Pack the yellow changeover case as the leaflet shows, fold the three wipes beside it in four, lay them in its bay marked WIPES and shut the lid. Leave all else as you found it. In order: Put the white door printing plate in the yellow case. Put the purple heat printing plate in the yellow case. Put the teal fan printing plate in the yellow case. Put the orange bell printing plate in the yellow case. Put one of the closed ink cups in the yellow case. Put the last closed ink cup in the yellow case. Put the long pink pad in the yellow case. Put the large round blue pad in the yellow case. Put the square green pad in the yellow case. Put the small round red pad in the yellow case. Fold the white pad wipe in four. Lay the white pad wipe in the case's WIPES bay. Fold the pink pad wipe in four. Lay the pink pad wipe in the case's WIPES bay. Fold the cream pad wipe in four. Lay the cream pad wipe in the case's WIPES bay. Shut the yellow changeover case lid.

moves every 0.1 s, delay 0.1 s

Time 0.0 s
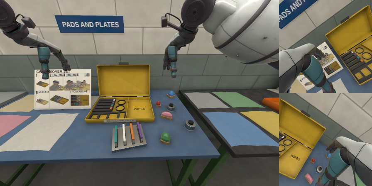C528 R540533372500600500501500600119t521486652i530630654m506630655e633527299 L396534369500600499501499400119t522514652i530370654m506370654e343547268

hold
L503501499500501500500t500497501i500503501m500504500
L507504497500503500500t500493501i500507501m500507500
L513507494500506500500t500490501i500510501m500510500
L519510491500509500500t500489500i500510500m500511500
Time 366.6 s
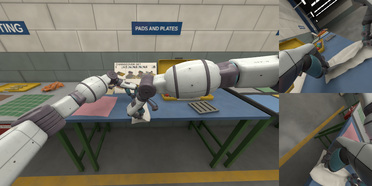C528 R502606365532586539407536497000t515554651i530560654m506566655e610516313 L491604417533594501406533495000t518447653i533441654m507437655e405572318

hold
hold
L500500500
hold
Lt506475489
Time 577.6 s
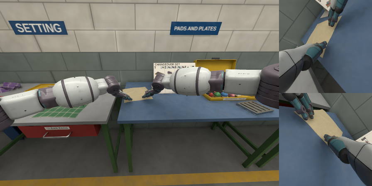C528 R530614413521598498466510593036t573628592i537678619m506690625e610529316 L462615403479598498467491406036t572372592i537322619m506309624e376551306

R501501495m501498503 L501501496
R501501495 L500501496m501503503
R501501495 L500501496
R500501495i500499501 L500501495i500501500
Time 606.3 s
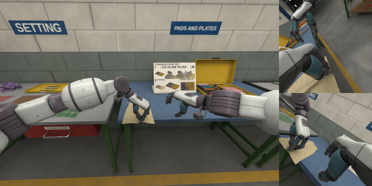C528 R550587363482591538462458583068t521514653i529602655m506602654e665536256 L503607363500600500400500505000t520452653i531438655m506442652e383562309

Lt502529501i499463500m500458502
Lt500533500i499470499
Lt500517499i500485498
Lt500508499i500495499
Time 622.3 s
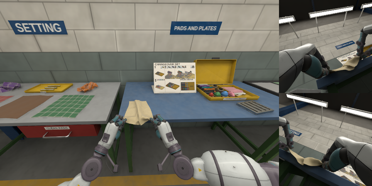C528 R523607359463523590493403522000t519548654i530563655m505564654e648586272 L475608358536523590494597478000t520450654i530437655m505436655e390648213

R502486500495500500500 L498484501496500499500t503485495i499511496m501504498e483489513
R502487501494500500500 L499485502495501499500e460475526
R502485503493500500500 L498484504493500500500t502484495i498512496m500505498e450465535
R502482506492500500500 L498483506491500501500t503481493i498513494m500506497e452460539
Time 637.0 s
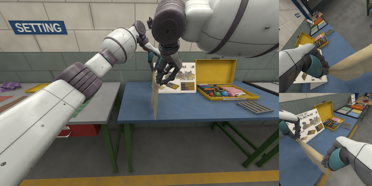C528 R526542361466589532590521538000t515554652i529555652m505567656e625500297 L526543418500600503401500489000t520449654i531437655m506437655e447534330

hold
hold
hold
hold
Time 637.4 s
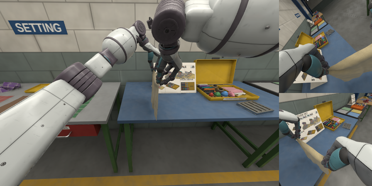C528 R526542361466589532590521538000t515554652i529555652m505567656e625500297 L526543418500600503401500489000t520449654i531437655m506436655e447534330

hold
hold
hold
hold
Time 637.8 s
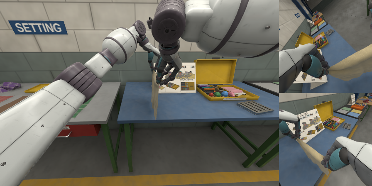C528 R526542361466589532590521538000t515554652i529555652m505567656e625500297 L526543418500600503401500489000t520449654i531437655m506436655e447534330

hold
hold
hold
hold
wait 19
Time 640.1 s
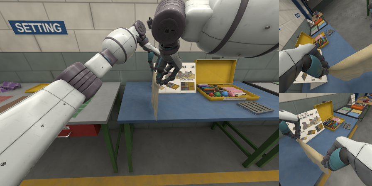C528 R526542361466589532590521538000t515554652i529555652m505567656e625500297 L526543418500600503401500489000t520449654i531437655m506436655e447534330

hold
hold
hold
hold
hold
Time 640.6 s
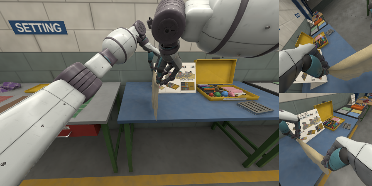C528 R526542361466589532590521538000t515554652i529555652m505567656e625500297 L526543418500600503401500489000t520449654i531437655m506436655e448534330

hold
hold
hold
hold
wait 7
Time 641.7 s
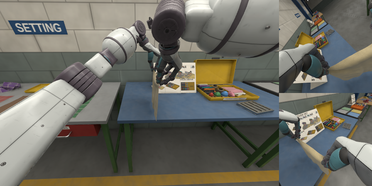C528 R526542361466589532590521538000t515554652i529555652m505567656e625500297 L526543418500600503401500489000t520449654i531437655m506436655e447534330

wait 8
L500500501
R500501501
R500502501
R500503501 L500501501
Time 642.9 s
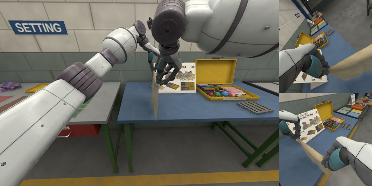C528 R526542361466589532590521538000t515554652i529555652m505567656e625500297 L526543418500600503401500489000t520449654i531437655m506436655e448534330

R500504502 L501501502
R501505503 L501502503
R501505503 L500502503
R500505502 L499503502
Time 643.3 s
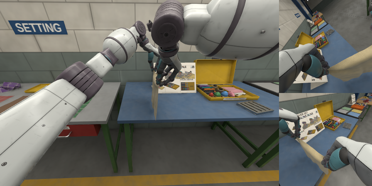C528 R527544362466589532590521538000t515554652i529555652m505567656e625502297 L526544419500600503401500489000t520449654i531437655m506436655e449533330

R498506501 L498503502
R497507501 L497505501
R495508501e495499503 L495507501
R493509500 L493509501e490505500
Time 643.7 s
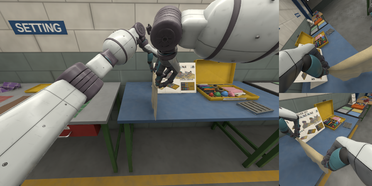C528 R525547363466589532590521538000t515554652i529555652m505567656e624502298 L525546420500600503401500489000t520449654i531437655m506436655e448535330

R491511500 L491510500
R489512500 L489511500
R487514500 L487514500
R485515500 L485515501
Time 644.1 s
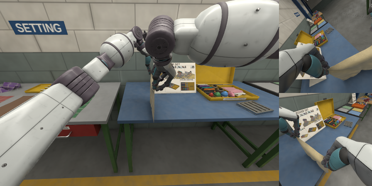C528 R521552363466589532590521538000t515554652i529555652m505567656e621503302 L520551420500600504401500489000t520449654i531437655m506436655e442539330

R484516500 L484516500
R483515500 L483516500
R483515500 L484516500
R484516500e485502510 L483515500
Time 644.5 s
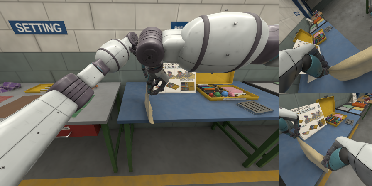C528 R515558363466589532590521538000t515554652i529555652m505567656e617505305 L514557420500600504401500489000t520449654i531437655m506436655e437544330

R484517499 L483516500
R483516499 L483516500
R483516500 L484516500
R483516501 L483517500
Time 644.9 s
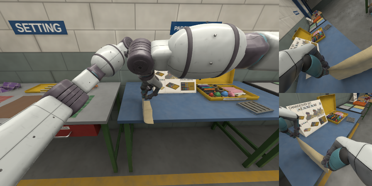C528 R507566363467589532590520538000t515554652i529555652m505567656e609508311 L506565419500600504401500489000t520449654i531437655m506436655e429551329

R483516500 L483516500e484509497
R483516499e484503509 L484516500
R484515499 L483515500
R485514500 L484514500
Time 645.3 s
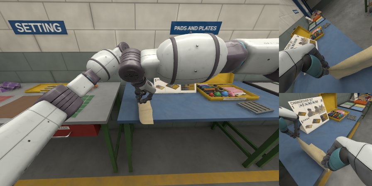C528 R501572363466589532590521538000t515554652i529555652m505567656e604509314 L500571419500600503401500489000t520449654i531437655m506436655e424553327

R487513500 L486513500
R489511500 L490511500
R493507500 L494507500
R496504500 L496504500
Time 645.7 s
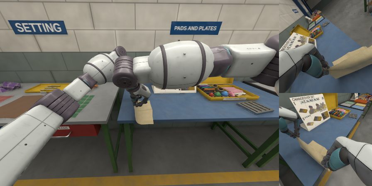C528 R495577363467589532590520538000t515554652i529555652m505567656e598512318 L495576419500600503401500489000t520449654i531437655m506436655e420558326

hold
hold
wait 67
R501501500499501500500 L501501500500500501500
R503502500 L503502500
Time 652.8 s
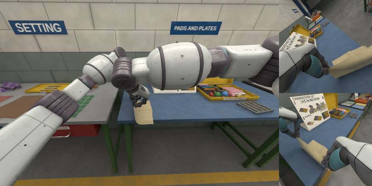C528 R495577363466589532590521538000t515554652i529555652m505567656e597512318 L494576419500600503401500489000t520449654i531437655m506436655e420558326

R506504500499500502500 L506504500500500502500
R509506500 L509506500500500504500
R513509500499500503500 L513508500499501505500
R514510500498500504500e520507493 L515509500499501506500
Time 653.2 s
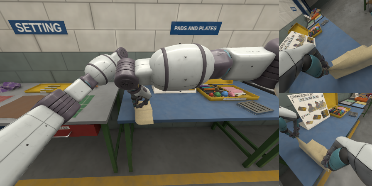C528 R497579363465588531590523537000t515554652i529555652m505567656e602515317 L497578419496600503401496489000t520449654i531437655m506436655e423557327

R515511501498500505500e521509492 L516510500500500507500
R515510500499500504500e520509492 L516510500500500507500
R516511500499500504500e522511491 L516512500499501507500
R515511501498500504500i500497499e521510491 L516512500499501507500
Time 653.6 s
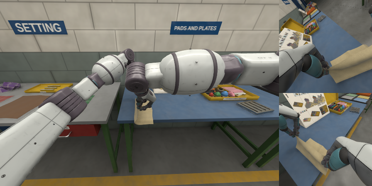C528 R503584363459587529588529537000t515554652i529555652m505567656e611519313 L503583419486599502401486490000t520449654i531437655m506436655e431555328

R515514500498500504500 L515513500500501507500
R514514500498500504500 L514513501500500506500
R513515500498500504500 L513515500500500506500
R512515501499500504500 L513515500500501507500
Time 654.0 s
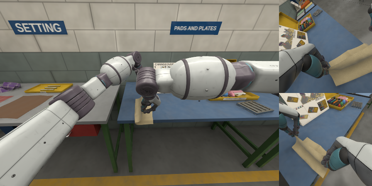C528 R509590363454585527587535535000t515554652i530555652m505567656e619524310 L508589419477597501403477491000t520449654i531437655m506436655e439555329

R513515501499500503500 L513516500500501507500
R512516500499500503500e513509492 L513516500500500507500
R512516500499500503500 L512517500499500507500
R511515500499500504500 L512516500499501507500t502485495i498512495m500505497
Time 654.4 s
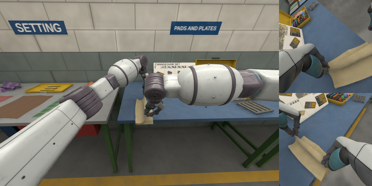C528 R514595363451583525585540535000t515554652i530556652m505567656e623528307 L513595419468595501406468491000t520449654i531437655m506436655e445554330

R512515500498500504500 L512517500500501507500t502486495i498511496
R512515500498500503500 L511516501500500506500t503485495i498512495
R510513500499500502500 L510514500500500505500t503486496i499512496
R507511500499500502500 L507510500500500504500
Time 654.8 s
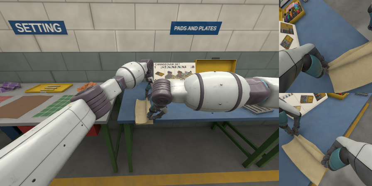C528 R518602363447581523583544534000t515555652i530556652m505567656e629533303 L517601420459591500409459493000t520448653i530436655m505437655e455554330

R505507500 L505507500500501503500e510495499
R503503500500500501500 L503504500500501502500e505493500
R501501500e503499498 Lt502487495
Re499497500 L500500500
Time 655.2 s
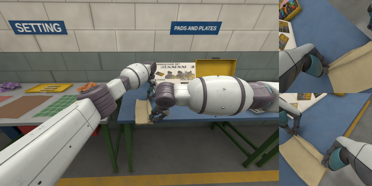C528 R521605363445580523582547534000t515555652i530556652m505567656e632535301 L520605419455589500411455493000t520448654i531435656m505436655e460552329

hold
hold
hold
Lm501504498
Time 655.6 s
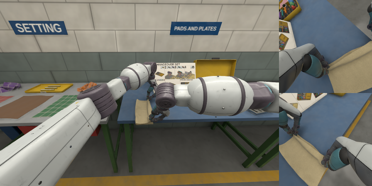C528 R521606363445580523582547534000t515555652i530556652m505567656e632535302 L520605420455589500411455494000t520448653i531436655m505437655e461552329

hold
L500500500
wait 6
Rt507510497i500497499m501493496 Lt502487496
Rt507502499i500504501m501498497 Lt502495498i498504498m500498499
Rt506488501i501517503m501508499 Lt501509500i499489501m500488500
Rt506483501i502526502m501512499 Lt501518500i499481500m500486500
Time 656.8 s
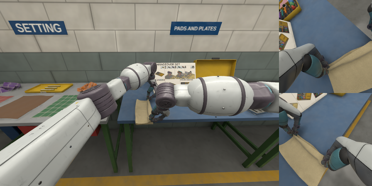C528 R521605363445580523582547534000t515554652i530556653m505569656e632535301 L520605420455589500411455493000t520448653i531435655m505436654e461552329

Rt507482502i501525502m500513499 Lt502521500i499482500m501487500
Rt503485501i499516500 Lt500514500i500486499m500488500
Rt501492500 Lt500506500i500495499
Ri499502500
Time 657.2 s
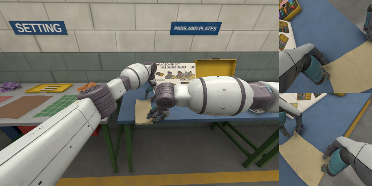C528 R521605363445580523582547534027t522535653i530582655m506583655e632535301 L520605420455589500411455493031t521468653i530416655m506419654e461552329

Rt500499500
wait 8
L501500500
R501500500
R503500500 L502500500e500495501
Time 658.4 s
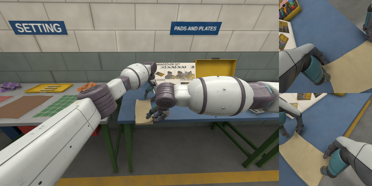C528 R521605363445580523582547534030t522532653i530583655m505583655e632535301 L520605420455589500411455493033t521469653i530415655m505416654e461552329

R505500500 L503499500e501493501
R506500500 L505499500e504494500
R507500501 L506499500e505494499
R508500501 L505499500
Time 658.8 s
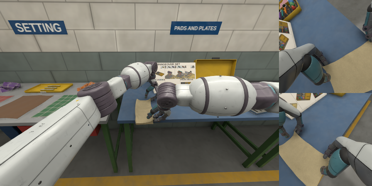C528 R523605363445580523582547534030t522532653i530583655m505583655e634535300 L522605419455589500411455494033t521469653i530415655m505416654e462549329

R508500501 L505499500
R507499501 L506499500
R507499500500499499500 L506498500500499499500
R508497500501498498500 L505495499500499498500
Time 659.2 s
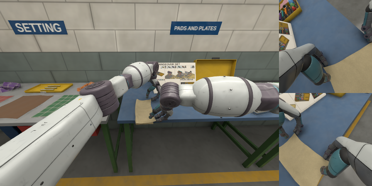C528 R526605363445580523582547534030t522532653i530583655m505583655e636535298 L523604420455589500411455493033t521469653i530415655m505416654e464548329

R508495500501497497500 L504493499501499497500
R508493499501495495500 L503490498501498496500
R507492499502493494500e503489496 L502489497500497495500
R505491499503491493500 L498487496501497494500
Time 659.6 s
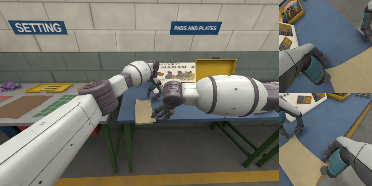C528 R530603363448583521582541540030t522532653i530583655m505583655e638533296 L526601419459591500409459491033t521469653i530415655m505416654e460548329

R503491498503489492500 L495486495501496493500
R501491498504488491500 L492486494501494492500
R500490499505487490500 L490486494501493492500
R499490499505487490500 L488486493501493492500
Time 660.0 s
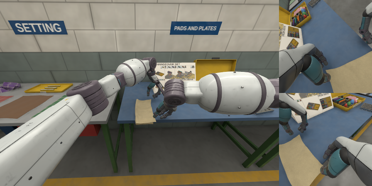C528 R531599362455588518578529555030t522532653i530583655m505583655e638529295 L524595417469595499406469483033t521469653i530415655m505416654e446550330

R498491498505487490500 L487487492501493491500
R498491498505486490500e497488500 L486487492501493491500
R498491498504486491500 L486487493501493492500
R498491498504486491500 L486486493501493491500
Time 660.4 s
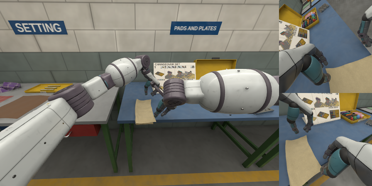C528 R531595362465592516569513572030t522532653i530583655m505583655e637525295 L519590413480598499406480473033t521469653i530415655m505416654e430553328

R498491498505486490500 L487488492501493491500e466506494
R498491498505486490500 L487488492501493492500
R498491498505487491500 L487487493501494492500
R499492498504489492500e501491497 L488490494501495493500
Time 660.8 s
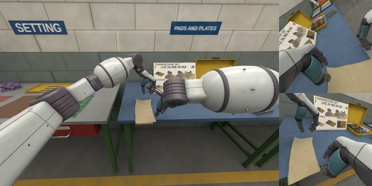C528 R530592361475596516553499585030t522532653i530583655m505583655e637522294 L514584410492600499407492463033t521469653i530415655m505416654e417556325

R499495498503491494500e501491497 L491492495500495494500
R499496499502493496500e502495497 L495495497500497496500
R500498500501496498500 L497497499500498498500
L499500499
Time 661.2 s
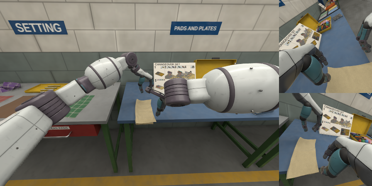C528 R530589360481597517542492590030t522532653i530583655m505583655e638519293 L511581409500600500409500458033t521469653i530415655m505416654e411558323

hold
R500500500500500500500
hold
Rt500499500i500501500m500501500 Lt500501500i500499500m500498500
R500500500501499499500t500496500i500505500m500505500 L499500498501499499500t500505500i500495500m500495500
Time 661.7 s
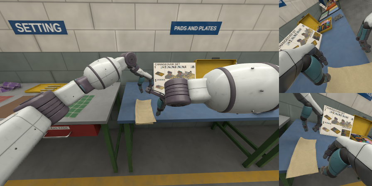C528 R530589360481597517541492591031t522532653i530583655m505583655e638519293 L511580408500600500410500457033t521469653i530415655m505415654e411558323

R500501499502498499500t500492500i500508500m500508500 L497501495501499498500t500508500i500492500m500492500
R499501498504496499500t500490500i500511500m500510500 L494502491503497496500t500511500i500490500m500490500
R499502498506494498500t500489500i500511500m500511500 L491503487505495495500t500511500i500489500m500489500
R499502497508492498500t500488500i500511500m500511500 L488505481506494494500t500512500i500489500m500489500
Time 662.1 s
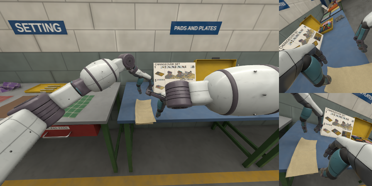C528 R530589360482596521537487592048t522524653i530593655m505592655e638520292 L509581406503600503411505454051t521478653i530406655m505406654e406560321

R499503496509491498500i500508500m500508500 L486505478506493492500t500509500i500491500m500492500
R499504496510490497500 L485506476507492491500i500495500e458517475
R499504496510489497500 L485506476507492491500
R500504497510489497500e511508489 L485507475507492491500
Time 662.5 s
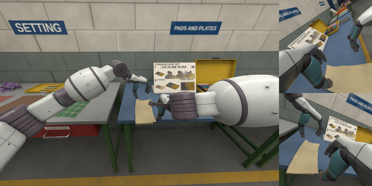C528 R530591359483593532521471593068t521514653i530602655m505602655e643524289 L503583396514598516420521445071t521488653i530396655m505396654e386568310

R500504497511489497500e511508489 L485507474508492491500
R500505496511489497500 L485507475508492491500
R500504496510489497500 L485506476507492492500
R499505496510489497500 L486509475507492492500
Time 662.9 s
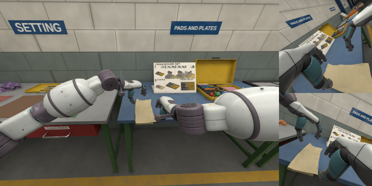C528 R529592358481589542507458591068t521514653i530602655m505602655e647527285 L498585387523593528429536439072t521488653i530396655m505396654e375575300

R500505497510489498500 L486507476508492492500
R500505497510489498500 L485508475508492491500
R500504497510489497500e512511485 L485508475508492491500
R500505497510489497500e510510486 L486509475507492492500
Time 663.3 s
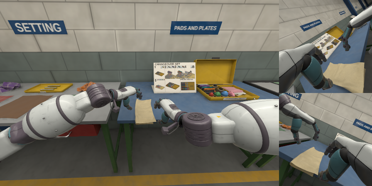C528 R529593357477582553488444582068t521514653i530602655m505602655e652533278 L491588375531585544444553436072t521488653i530396655m505396654e363587282

R500505497510489498500e510512485 L486508476507492492500
R500505497511490498500e510515486 L487508477508492492500
R500506497511491498500e510516487 L489510478508492492500
R499508497510492499500e506518490 L492512480509493492500
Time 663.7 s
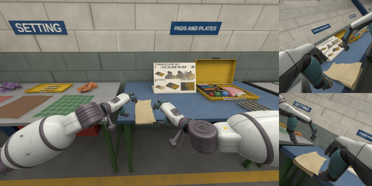C528 R529595356472574562475432569068t521514653i530602655m505602655e656539273 L486591366535575556459566437072t521488653i530396655m505396654e359600266

R499509497511494501500e504518493 L496512483510494493500
R497511497512497503500 L501515486511495493500
R496513497512499504500 L505517489511495494500e521548465
R495514497511500505500 L507518491512495494500e527549464
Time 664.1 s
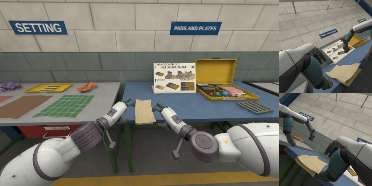C528 R527599355467562571473421555068t521514653i530602655m505602655e657548272 L486596360537562569470579446072t521488653i530396655m505396654e364618251

R495514497512501506500 L508518492512496494500e534552460
R495514497513501506500 L509519492512497494500
R494514497513502506500 L509519492513496494500
R494514497512502506500 L509519492513496494500
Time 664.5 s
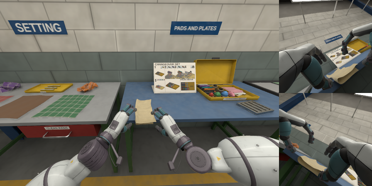C528 R526603354464547580479412543068t521514653i530602655m505602655e655556274 L489600356539547579479588458072t521488653i530396655m505396654e374633238

R495513497512502506500e486524514 L509520493512496495500
R495512498511501505500 L508517494510496495500e573541447
R495511499509501504500 L507516495509497495500
R496510499508501504500 L507514496508498496500
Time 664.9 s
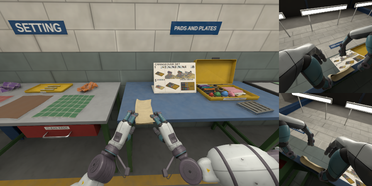C528 R523608353462529588488404527068t521514653i530602655m505602655e649568280 L493607353538529588488596474072t521488653i530396655m505396654e409657211

R497509498508501504500 L507513496508498497500
R497508498507501503500 L506512496507497497500
R497506499505501502500 L504509496504498497500
R498503500503501502500 L501505498502499498500
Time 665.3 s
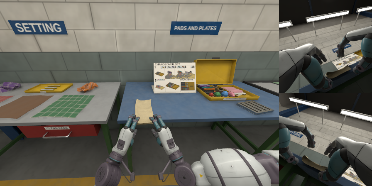C528 R522610352462520590492402518068t521514653i530602655m505602655e645574282 L495611351536519591493598483072t521488653i530396655m505396654e437662197

R499501500 L499502500
hold
hold
hold
